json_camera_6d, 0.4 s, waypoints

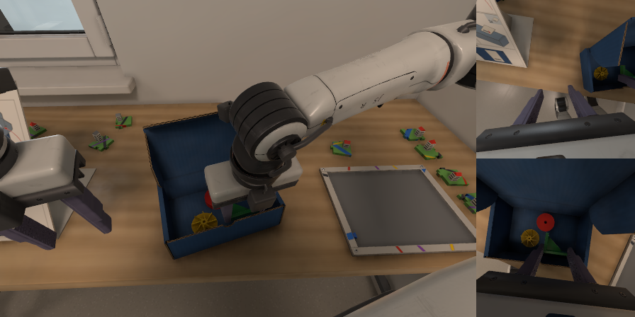R 11 101 445, -7 53 85, 95 -23 22, 59. L -234 105 330, -5 60 80, 94 -24 23, 64. Base. Camera 441, 0 -70 -71
{"right": {"position": [0.011, 0.101, 0.445], "rotation": [-0.315, -0.817, 0.483, 0.947, -0.233, 0.222], "gripper": 0.059}, "left": {"position": [-0.234, 0.105, 0.330], "rotation": [-0.325, -0.768, 0.552, 0.945, -0.235, 0.228], "gripper": 0.064}, "base": [0.000, 0.000, 0.000]}

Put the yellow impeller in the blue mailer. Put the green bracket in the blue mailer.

{"right": {"position": [0.010, 0.119, 0.470], "rotation": [-0.312, -0.817, 0.486, 0.947, -0.227, 0.226], "gripper": 0.072}, "left": {"position": [-0.234, 0.105, 0.330], "rotation": [-0.325, -0.768, 0.552, 0.945, -0.235, 0.228], "gripper": 0.064}, "base": [0.000, 0.000, 0.000]}
